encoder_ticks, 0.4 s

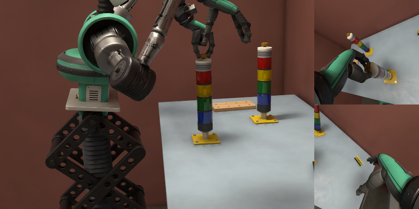R joints 30 72 29 120 82 -110 22, 379 -400 426, 0 1 -100, 100 0 0, 96, tips 15 -12 123, 21 106 124, 4 106 125, -13 107 122, -28 104 102. L joints 145 5 -106 108 99 -82 114, 391 -79 336, 0 -1 -100, -95 -30 0, 20, tips 15 -29 124, 24 -64 126, 6 -64 125, -10 -40 64, -21 -39 58. Torso joints 237. Base. Camera 32 -1574 580, 11 96 -27, 99 -13 -6
2390,2873,2376,3413,2977,800,2299,96,15,-12,123,21,106,124,4,106,125,-13,107,122,-28,104,102,3696,2107,843,3277,3170,1110,3346,20,15,-29,124,24,-64,126,6,-64,125,-10,-40,64,-21,-39,58,237,0,0,2048

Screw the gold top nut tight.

2390,2874,2374,3413,2978,801,2300,96,15,-12,123,21,106,124,4,106,125,-13,107,122,-28,104,102,3656,2232,860,3368,3075,1255,3086,5,16,-40,121,23,-57,124,6,-59,123,-10,-40,60,-20,-40,54,237,0,0,2048
